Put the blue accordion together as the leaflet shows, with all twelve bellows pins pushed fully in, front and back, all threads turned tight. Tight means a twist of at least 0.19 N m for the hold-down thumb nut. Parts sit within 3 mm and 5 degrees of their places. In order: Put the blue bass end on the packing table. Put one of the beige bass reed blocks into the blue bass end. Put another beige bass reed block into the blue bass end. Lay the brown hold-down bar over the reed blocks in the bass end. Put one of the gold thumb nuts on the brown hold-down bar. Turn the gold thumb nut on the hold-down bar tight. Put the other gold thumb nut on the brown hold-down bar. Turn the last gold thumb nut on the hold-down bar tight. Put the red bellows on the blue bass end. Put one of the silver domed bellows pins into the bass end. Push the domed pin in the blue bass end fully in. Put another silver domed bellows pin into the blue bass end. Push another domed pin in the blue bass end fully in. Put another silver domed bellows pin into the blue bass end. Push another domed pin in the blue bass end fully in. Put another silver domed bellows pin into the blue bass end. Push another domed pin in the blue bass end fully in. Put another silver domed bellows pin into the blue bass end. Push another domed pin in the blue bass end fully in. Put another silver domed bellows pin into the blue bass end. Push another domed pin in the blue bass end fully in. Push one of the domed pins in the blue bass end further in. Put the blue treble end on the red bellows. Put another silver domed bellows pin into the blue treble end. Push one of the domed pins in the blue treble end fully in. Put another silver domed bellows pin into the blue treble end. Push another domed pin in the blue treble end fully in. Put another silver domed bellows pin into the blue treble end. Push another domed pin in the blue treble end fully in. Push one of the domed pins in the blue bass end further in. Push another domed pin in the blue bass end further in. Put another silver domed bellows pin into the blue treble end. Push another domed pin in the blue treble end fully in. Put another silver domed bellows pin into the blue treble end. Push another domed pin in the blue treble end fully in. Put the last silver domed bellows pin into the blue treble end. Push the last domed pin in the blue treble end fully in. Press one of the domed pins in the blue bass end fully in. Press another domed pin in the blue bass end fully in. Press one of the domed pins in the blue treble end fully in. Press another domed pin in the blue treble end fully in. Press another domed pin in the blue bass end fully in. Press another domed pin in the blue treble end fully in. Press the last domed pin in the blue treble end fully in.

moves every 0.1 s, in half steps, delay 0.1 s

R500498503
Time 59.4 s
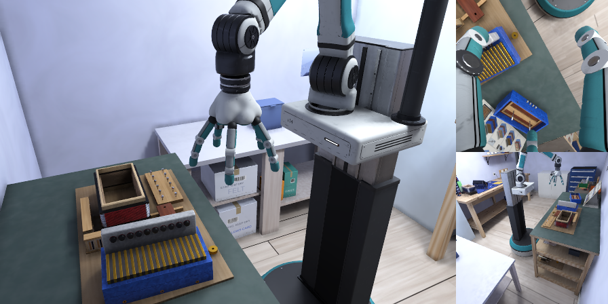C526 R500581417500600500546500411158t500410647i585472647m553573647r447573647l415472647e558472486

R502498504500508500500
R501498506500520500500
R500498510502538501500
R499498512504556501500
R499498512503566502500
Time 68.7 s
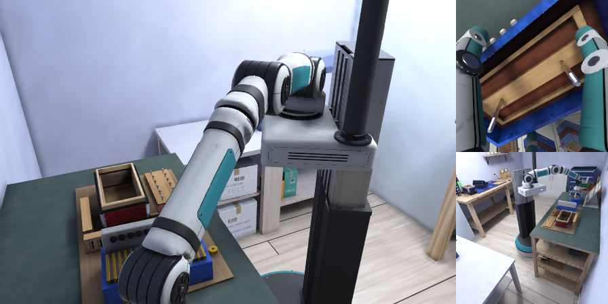C526 R473644331500600500422500437158t500410647i586472647m553573647r447573647l415472647e513544418

hold
R502502504
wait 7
R500496503t500503500i497501500m498497500r502497500l503501500
Rt500507500i493502500m496494500r504494500l507502500
Rt500510500i491503500m494492500r506492500l509503500
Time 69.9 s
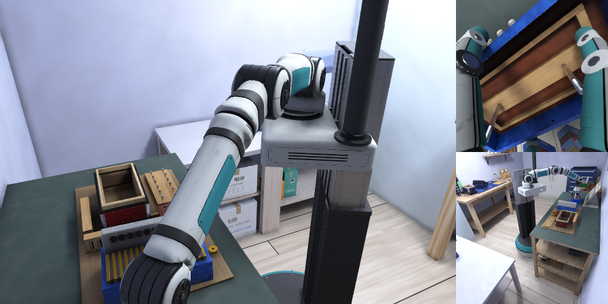C526 R473645331500600500422500437158t500411647i585472647m552572647r448572647l415472647e513545418

R502498504t500511500i490503500m494492500r506492500l510503500
R502498504t500497500i490503500m501501500r499501500l510503500
Ri489504500l511504500
Ri488504500l511504500
Ri489504500l511504500
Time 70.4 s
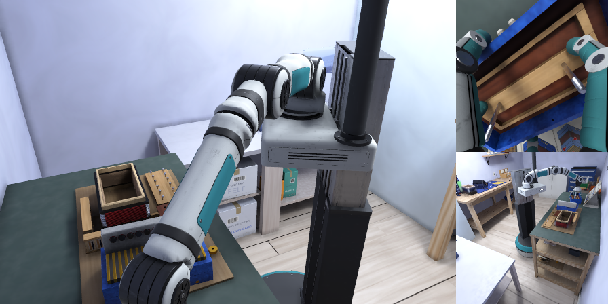C526 R473645331500600500422500437155t500413646i571477647m549569646r451569646l429477647e512545418

Ri488504500l512504500
Rt500509502i492502501m495492503r505492503l508502501
Rt500524503i476508498m482475504r518475504l524507498
Rt500537502i462512492m471459501r530459501l538512492
Rt500540501i460513488m469454497r531454497l541514488
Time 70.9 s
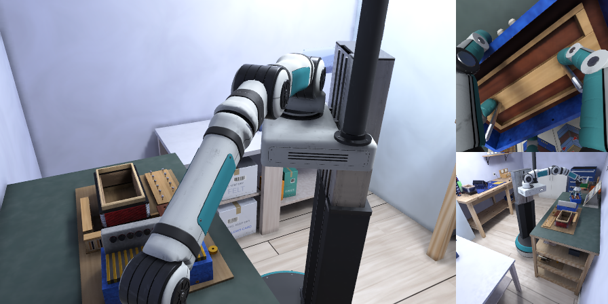C526 R473645331500600500422500437148t500416647i551483646m545567648r455567648l449482646e512545418

Rt500542501i480509494m474453496r525453496l520509494
R502498504500500500500t500540502i504503503m479452496r520452496l496503503
Ri518500508m480451495r519451495l481500508
Ri517501507m482451495r518451495l482501507
R502494504t500541503i507506502m484451496r517451496l492505502
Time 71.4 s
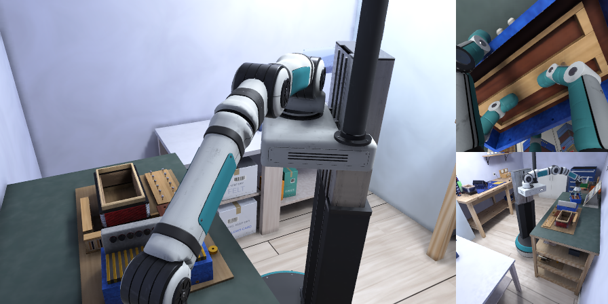C526 R472645331500600500422500437142t500414645i532488644m539565648r461565648l468488644e513544418

R502486504i497509498m485451496r515451496l503509498
R502466504i495510497m486451496r514451496l505510497
R502438501t500541503i498510498m487450496r513450496l502510498
R500406497i501510499m488449495r512449495l499510499
R501382498
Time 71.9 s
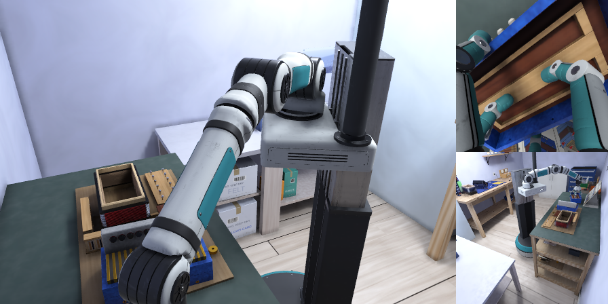C526 R472640331500600500422500437142t500414645i532488644m539565648r461565648l468488644e513540418

R502372501i502510500m490448495r510448495l497510500
R503374502
R504394505i502512499m492447495r508448495l497512499
R504418505m493447495r507447495l498513499
R504448505t500542503i502513499m494446495r506447495
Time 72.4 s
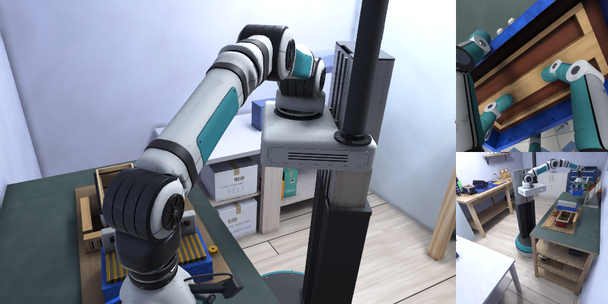C526 R472610331500600500422499437142t500414645i533488645m539565648r461565648l467488645e515524423

Rm495446495r505446495l497513499
Ri503514499m496445494r504445494l497514499
hold
hold
Ri503515498m497445494r503445494l497515498 B501497500
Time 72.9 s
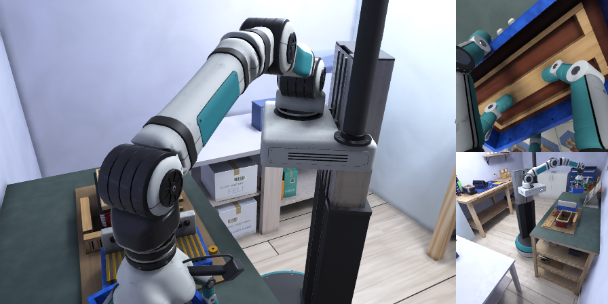C526 R472607331500600500422500437143t500414645i533489645m540565648r460565648l467489645e515524423

B506489500
B512477500
Ri505514499l494514500 B518466500
B523456500
B527449501
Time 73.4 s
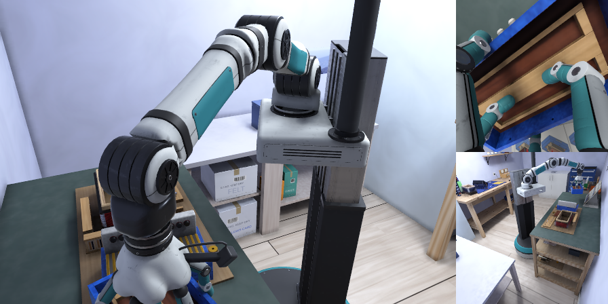C526 R470607339500600500422500437143t500415645i532491644m540565648r460565648l468491644e512523432

B529444501
B530443501
B529445501
Rt500542503i507513499l494514498 B526450500
B522457500
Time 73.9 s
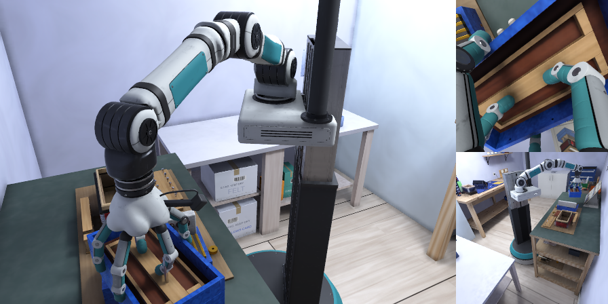C526 R457606373500600500422500437143t500415645i533491645m540565648r460565648l467491645e498524468

B518466500
B512477501
B506490500
Ri506514499l493514499
hold
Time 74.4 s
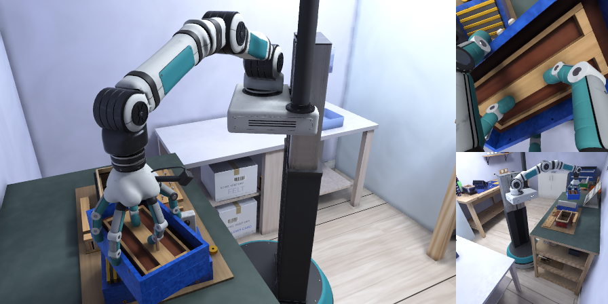C526 R452606387500600500422500437143t500415645i533492645m540565648r460566648l467492645e494525478

hold
hold
hold
hold
Rt500543503i507514499l493515499
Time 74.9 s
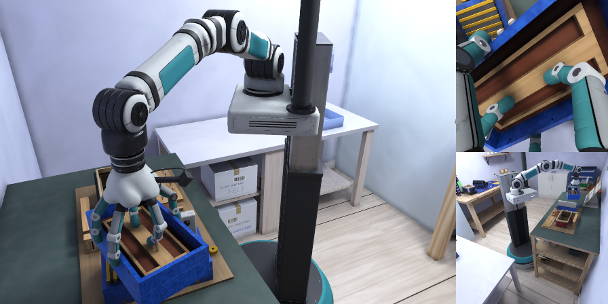C526 R452606387500600500422500437143t500415645i533492645m540566648r460566648l467492645e494524479

hold
hold
hold
R486488517500504500500
R467484533500510500500
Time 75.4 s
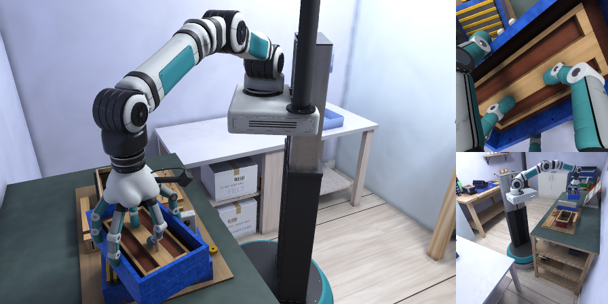C526 R451607387500600500422500438143t500415645i532492645m540566648r461566648l468492645e493523479

R442478554500516500500i509514499m496446494r503446494
R426474573500520500500i511513500l491515499
R420472585500524500500l487513500
R423472590500524500500
R430474592501524498500
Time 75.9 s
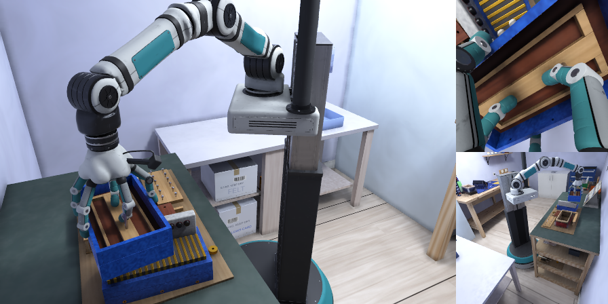C526 R434603403500600499412499452143t500415645i531492645m540566648r460566648l470493645e488515487

R431476593501524498500i509514499
R433480597502526501500
R437482602502526501500i506516498
R443482604500526500500
R446484607500526500500
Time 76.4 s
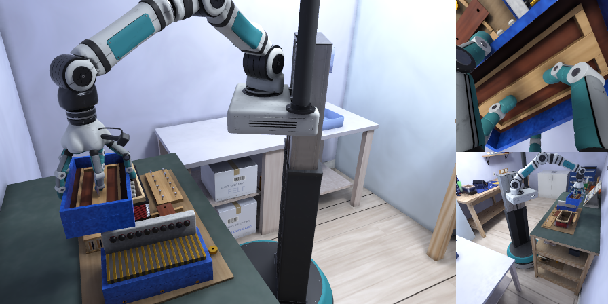C526 R414600432500600499403500476143t500415645i532492645m539566648r460566648l470493645e481502503

R450486609503526500500
R454490610503526500500i508514499
R458492610500526500500
R462492613500526500500
R465492615502528501500
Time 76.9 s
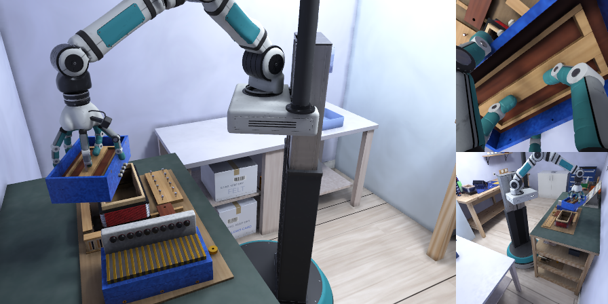C526 R402599461500600499400500500143t500415645i533493645m539566648r460566648l470492645e478494517

R468494614502528501500
R472498615501528498500
R475500617501530498500
R480500618500530500500
R483500618502530501500
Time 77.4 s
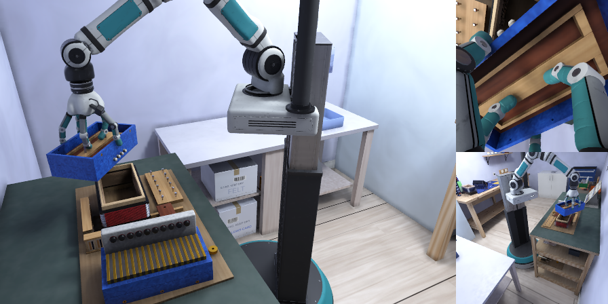C526 R394601489500600500403500524143t500415645i533492645m539566648r460566648l470492645e476491527

R485502617502530501500
R487506618501530498500
R490508618501530498500
R494510619500530500500
R497510618502530501500
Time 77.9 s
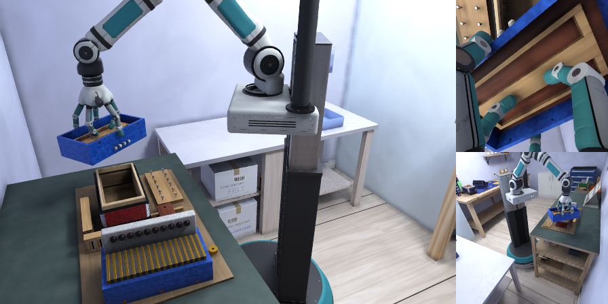C526 R390605523500600500415500552143t500415645i533493645m539566648r460566648l470492645e475487542

R500510618500532500500
R501512616500532500500t500543502i506514498r504446495l488514499
R503514617501532498500
R505516617503532500500
R508518616502532501500
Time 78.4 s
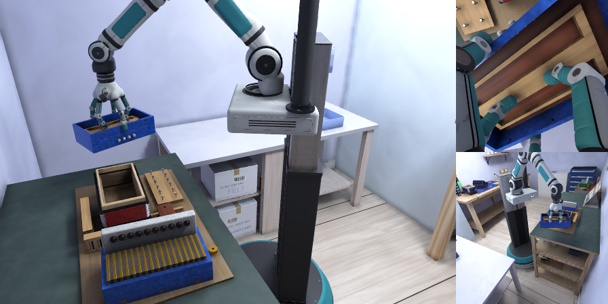C526 R390611554500600500434500575143t500416645i533493645m539566648r460567648l470493644e473488553

R511520616500532500500
R513520617500530500500
R514522615500530500500
R516524612500532500500
R519526612502532501500i507512499l486513500
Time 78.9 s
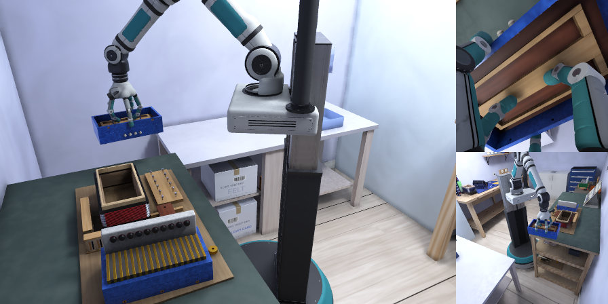C526 R394619585500600500459500591143t500416645i533493644m539566648r460567648l470493644e471491567

R523526612503530500500
R526528612501530498500
R526530609500530500500
R530532607500530500500
R534534605502528501500
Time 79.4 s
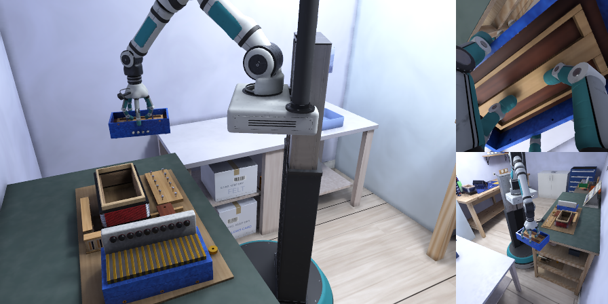C526 R400630614501600500486500599143t500416645i533493644m539566648r460567648l470493644e469498581

R536536604502528501500
R539538601500528500500
R541540601500528500500
R544542597502526501500
R549542594502526501500
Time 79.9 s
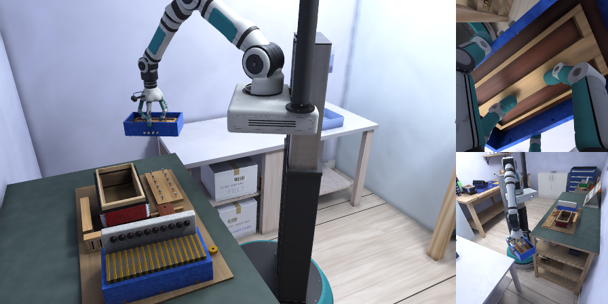C526 R410641639500600500509500600143t500416645i533493644m539566648r460567648l470493644e469506594

R551544590500526500500
R554546590500526500500
R556548587501526498500
R560548582503526500500
R563550577502524501500
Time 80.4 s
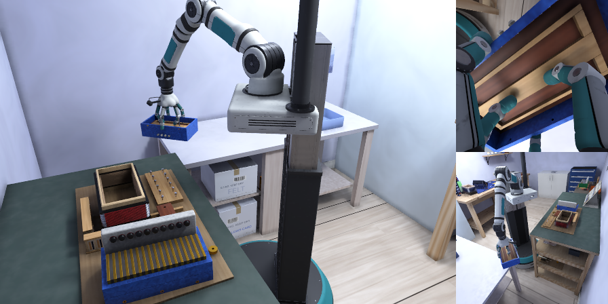C526 R425657666501600500536499593143t500416645i533493644m539566648r460567648l470493644e473521613

R567552575502524501500
R569554571500524500500
R572556568500524500500
R572556564502524501500
R574558558502522501500
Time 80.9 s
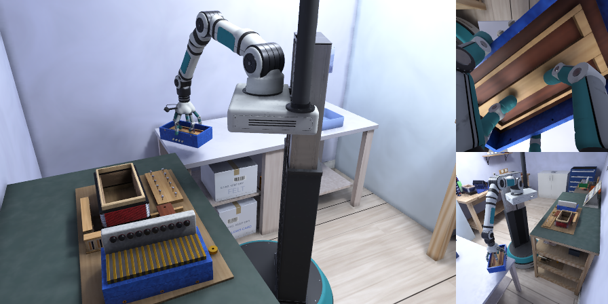C526 R442673683501600500554500584143t500416645i533493644m539566648r460567648l470493644e480534623

R571554548502520501500
R556548532500516500500
R533536519501510498500t501544502m496446495r505447495l487513500
R515524506
R504510501502500501500
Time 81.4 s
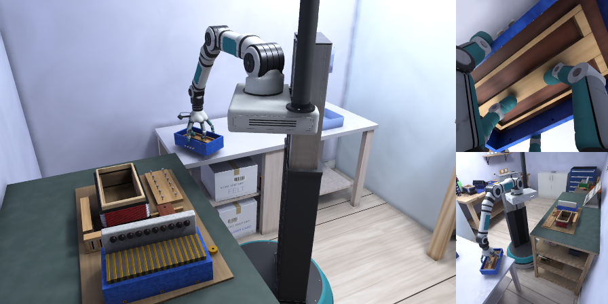C526 R456689693501600500565499576143t500416645i533493644m539566648r460567648l470493644e487550632

hold
hold
R501490498i506511500
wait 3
R501490496i505512499
R502490494
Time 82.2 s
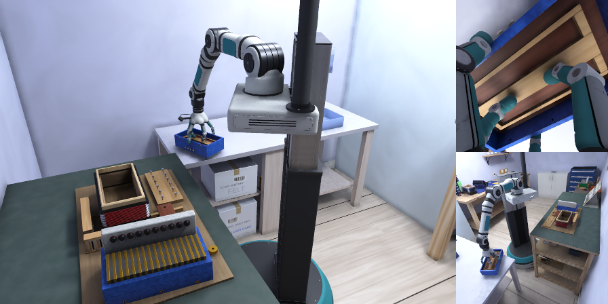C526 R456690693501600501565499576143t500416645i533492645m539566648r460567648l470493645e487551632

hold
hold
hold
R501494498
R501498498
R501502498
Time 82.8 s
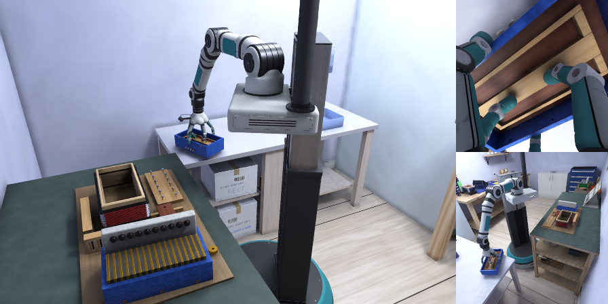C526 R456690693501600501565499576143t500416645i533493645m539566648r460567648l470493645e487551632

R501502498
R502502497
R502502497
R500504497
R501508496
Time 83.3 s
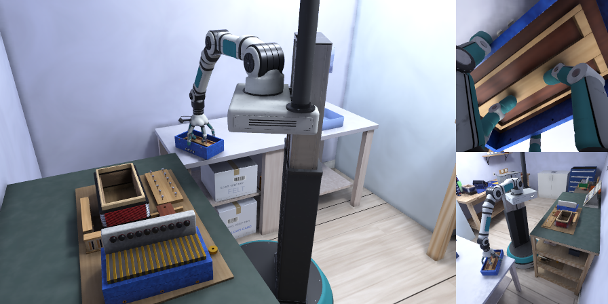C526 R457692693500600500565500576143t500416645i532493645m539566648r460567648l469493645e488554632

R501490498
hold
R501492498
hold
hold
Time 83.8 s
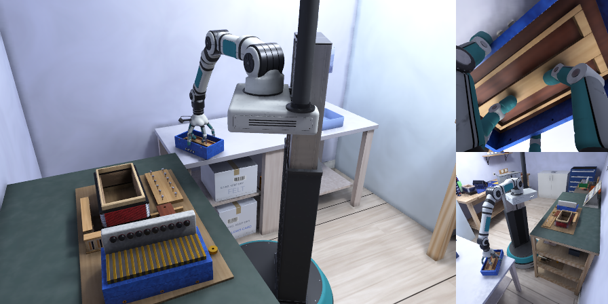C526 R456692693500600500565500576143t500416645i532493645m539566648r459567648l470493645e488553632

hold
R501498496t501528505i502503500m491465501r510466501l494504501
Rt500504501i501501500m500494501r501495501l499501500
Rt500499500i501500500m501500500r499500500l499500500
Rm501501500r499501500
Rt500499500i503500500l497500500
Rm501499501r499499501
Rt500496499i506499500m503501501r497501501l494499500
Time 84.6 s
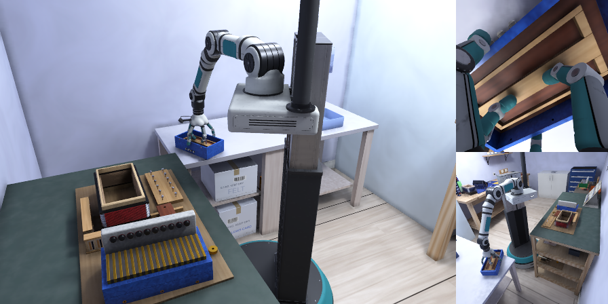C526 R456692692500600500565500576150t500413645i532492645m540570648r459571647l469491644e487553632

Rt500499500i515495501m508503500r493503500l485496501
Rt500500501i525491501m512503499r491504499l475492501
Rt500499502i533488500m512502499r491503499l467488500
Rt500497501i536487497m508500499r493499499l469488499
Ri533489496m501499500r497498500l478492500
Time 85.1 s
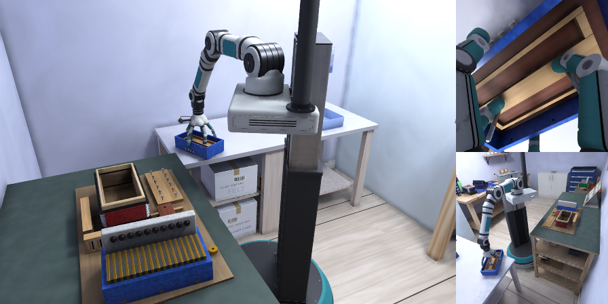C526 R456692692501600501565499576158t500411646i560481646m554575647r448576647l441482646e487553632

Ri517494499l485495500
Rt500500501i507498502m498499500r501499500l490496501
Rt500501501i502499503l491497501
Ri502499502l492497501
hold
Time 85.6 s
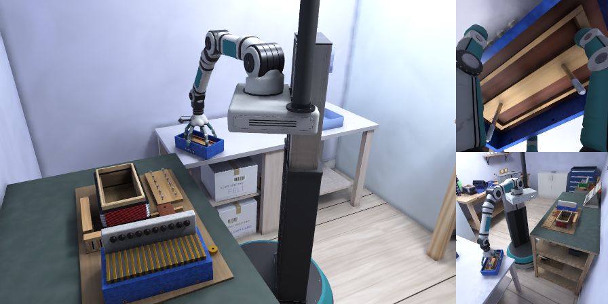C526 R456692692501600500565499576158t500409647i585473646m553573647r447573647l418473646e487553632

Rt500501500
R501494498
R501486498
R501474498
R501462498
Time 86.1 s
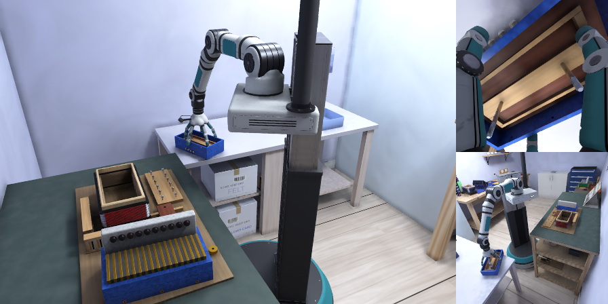C526 R456690692501600501565499576158t500410647i586472646m553573647r448573647l414472647e487551632

R501452498
R501448498
R501452498
R501464498
R501476498
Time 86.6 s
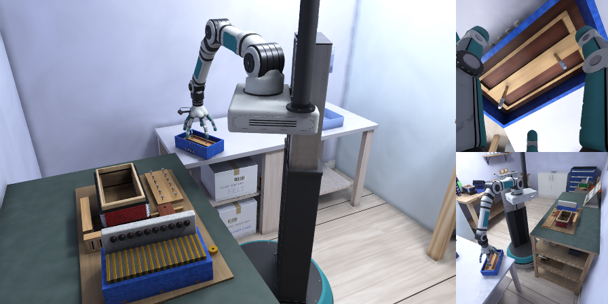C526 R456678692500600501565499576158t500410647i586472646m553573647r448573647l414472647e488541630

R501488498
hold
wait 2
Ri503499499l497499498
Ri510497495l489496494
Ri518494491l487496493
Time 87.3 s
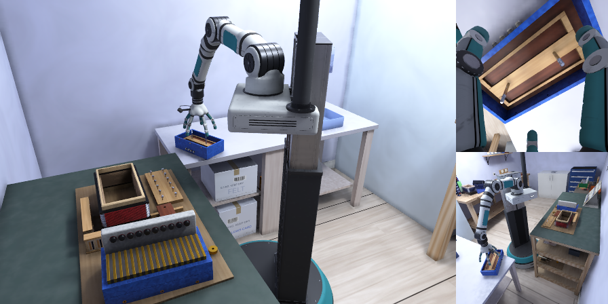C526 R456677692501600500565499576158t500410647i587472646m553573647r448573647l413472646e488540630

Ri519494489l479493487
Ri515495489
Rl488496491
Rl494498495
Rl496499496
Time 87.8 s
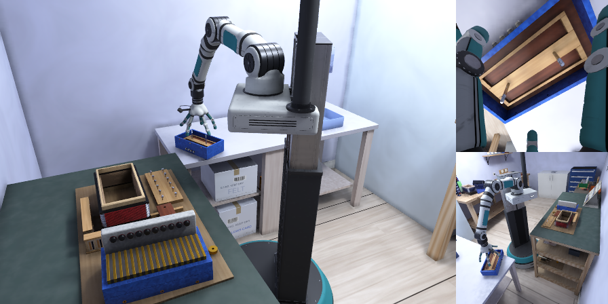C526 R456677692501600500565499576158t500410647i606466635m553573647r448573647l389464631e488540630

R500496497t500501500i507498494m500499500r500499500
R488486489500496500500t500504500m498496500r502496500
R471472479500490500500t500504500r503496500
R447452460500480500500t500504500m498497500r502496500
R428438442500472500500t500506502i501500499m497496502r503496502l498499498
R418428429500468500500t500499500m500501500r500500499l497499497
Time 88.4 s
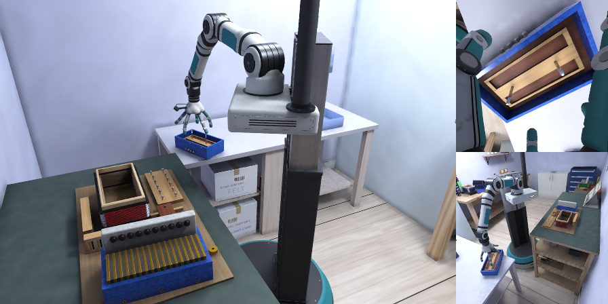C526 R448670687501600501557499582153t500415647i612464630m550569647r450568647l390464632e483532625

R418426422500466500500t500499500m499500500r501499500
R423428416499464502500t500508502i498500502m495494502r505493502l499500499
R424432410497464500500t500499499i501499499m501501499r499501500l497499497
R429436403498464499500t500500499m501501499r501500500
R433438398500462500500t500496498r497504498
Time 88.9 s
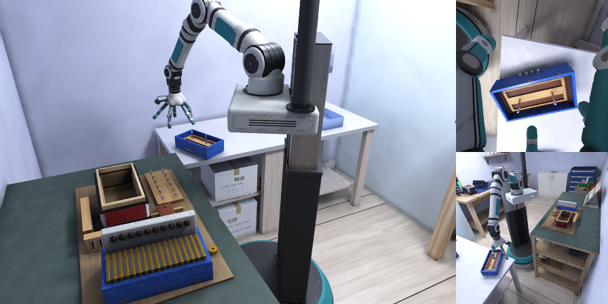C526 R426652665500600501527499596146t500419648i612463630m548566648r453565648l391465633e474516609

R438440394499462502500
R443444391497462500500l496499496
R448448387498460499500
R450450384500460500500
R455454380500460500500
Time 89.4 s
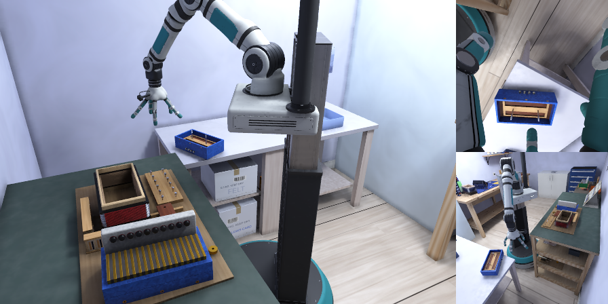C526 R409637636500600501491499600152t500416647i613463629m549568647r451568646l390465632e470503592

R461456379497458500500l498499497
R466460375497456500500
R472464374498456499500
R476470372498456499500l498499498
R479472370497456500500l498499498
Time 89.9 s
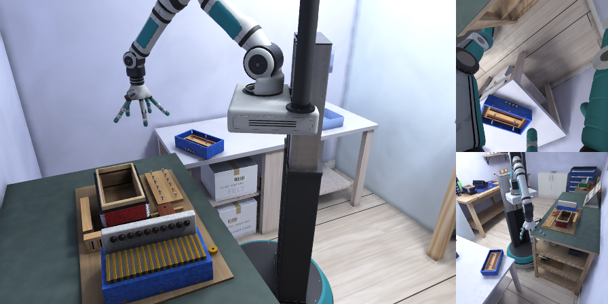C526 R399627603500600501453499588152t500416647i613463629m549568647r450568646l391465633e469495574

R485476369497456500500
R488478369500454500500
R493484368500454500500l496499496
R498486368497454500500
R503492367497452500500
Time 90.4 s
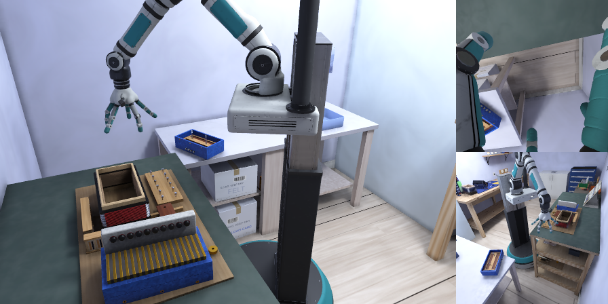C526 R395622568500600501421499561152t500416647i613463629m549568647r450568646l392465633e470490558

R506494367498452499500
R511498368498452499500l494498494
R515502368497452500500
R519506369497452500500l496499496
R522510369497452500500l496499496
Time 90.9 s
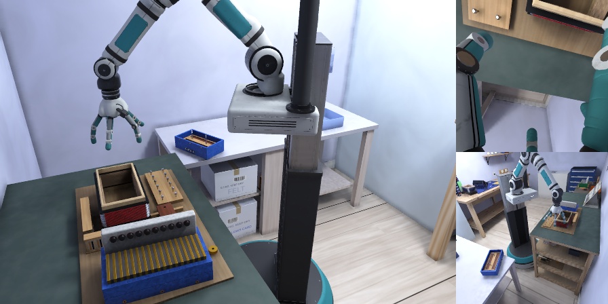C526 R397622531500600501402500521152t500416647i613463629m549568647r450568646l390464632e471490542

R525514371498454499500
R532518373500454500500l496499496
R536520376499454502500
R539522380497456500500
R536520405498466499500
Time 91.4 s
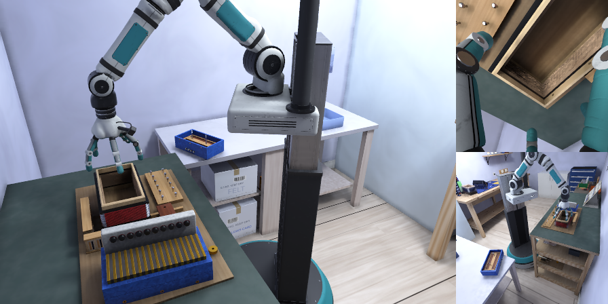C526 R403626500500600501402500481152t500416647i613463629m549568647r450568646l390465632e472494529

R526514435498476499500
R516506467497486500500
hold
hold
hold
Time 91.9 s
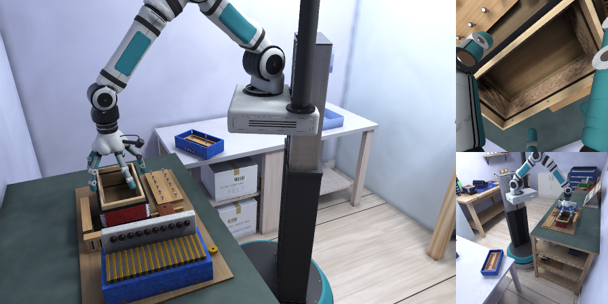C526 R408630484500600500407500462152t500416647i613463629m549568647r450568646l390465632e472496521

R502498501
hold
hold
R502498504
hold
R502498504
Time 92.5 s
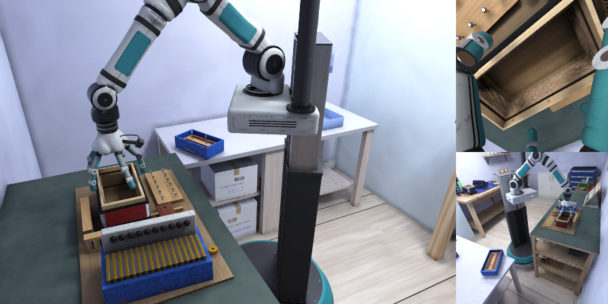C526 R408630484500600500407500462152t500416647i613463629m549568647r450568646l390465632e472496521

hold
hold
R502508501
R500518500500498500500
R500524500
R500526500500498500500
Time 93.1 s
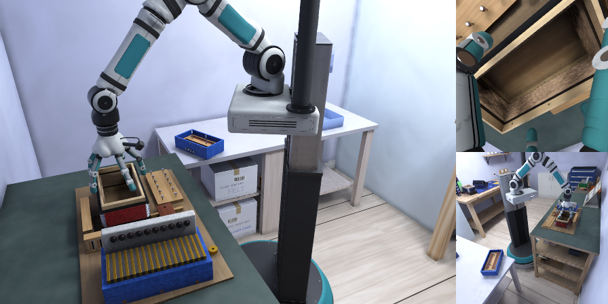C526 R408633484500600500408500462152t500416647i613463629m549568647r450568646l390465632e471498520

R502522501
R503516502
R502506501
hold
Rl495498495
